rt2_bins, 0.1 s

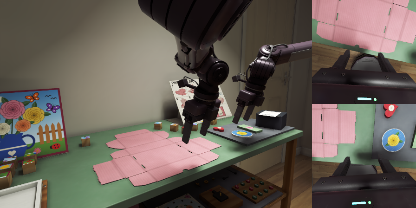R 380 -144 123, 31 5 -95, 0 -100 -5, 75. L 382 140 124, 31 -4 -95, 0 -100 4, 75. Base. Camera 18 572 323, 78 -60 -17, -62 -79 -3

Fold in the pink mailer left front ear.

0 128 128 128 128 128 128 81 128 128 128 128 128 128 82 133 150 124
